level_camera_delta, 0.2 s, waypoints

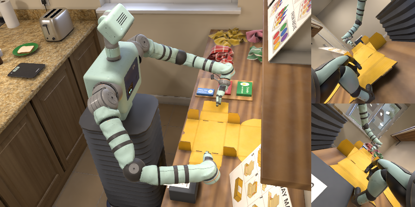R 104 1119 881, -4 95 30, 26 -28 92, 31, tips 14 9 91, 13 68 91, 6 37 63. L 225 1137 1315, -19 95 -23, 26 28 92, 31, tips 13 -8 91, 13 -67 91, 6 -36 63. Base. Camera 1162, -7 64 77, 99 11 0

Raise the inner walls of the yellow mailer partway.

R503490513501500500495t499504499i500500500m500500500 L497481487500500500494t499494498i500500500
